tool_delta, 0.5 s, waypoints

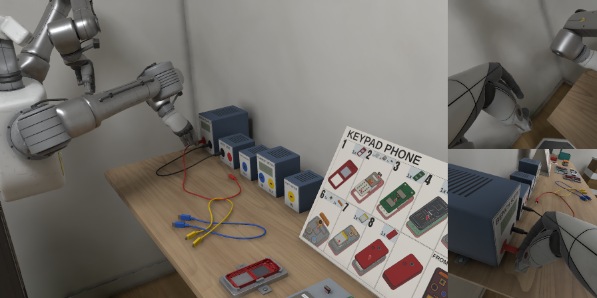R -157 634 1616, 34 91 22, 45 5 -89, 0, tips 19 44 122, 19 58 123, 7 47 74, -11 44 65. L -458 378 1482, 8 100 -3, 12 -4 -99, 10, tips 17 -32 122, 18 -69 123, 7 -47 80, -11 -43 71. Base. Camera 670, -3 38 92, 100 8 0

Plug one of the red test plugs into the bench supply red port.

R511502505501502500500t505536477i508468474m500501494r500503495 L501499500500500500501t500501500i500500500m500500500r500500500 B500500500
